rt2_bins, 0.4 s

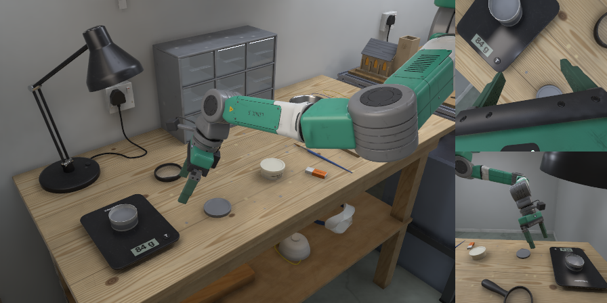R 502 -324 100, 37 -23 -90, -55 -84 -1, 97. Camera 888 363 664, -52 -68 -52, -79 61 -1

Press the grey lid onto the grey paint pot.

0 72 148 118 127 127 123 31
